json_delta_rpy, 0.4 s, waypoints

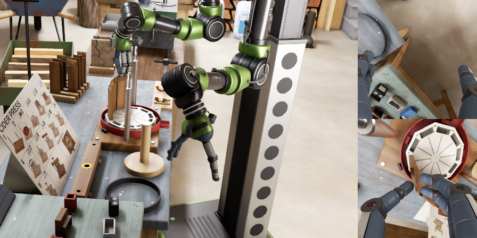R 384 -218 220, 0 11 -99, -24 96 11, 9, tips 0 -14 145, 12 12 147, -12 12 147. L 355 453 211, 0 0 -100, -50 86 0, 126, tips 0 75 145, 12 -74 147, -12 -74 147. Base. Camera 838 1478 905, -35 -83 -44, -93 35 8

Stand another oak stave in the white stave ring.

{"right": {"position": {"x": 32.8, "y": -44.5, "z": 0.9}, "rotation": {"roll": 1.6, "pitch": 0.0, "yaw": -23.3}, "grip": 0.11, "thumb": {"thumb_x": 0.0, "thumb_y": -1.7, "thumb_z": 1.1}, "index": {"index_x": 0.0, "index_y": 0.9, "index_z": 0.1}, "middle": {"middle_x": 0.0, "middle_y": 0.9, "middle_z": 0.1}}, "left": {"position": {"x": 0.1, "y": -0.1, "z": -0.1}}, "base": {"forward": 0.2, "left": 0.1, "turn_left": 0.0}}
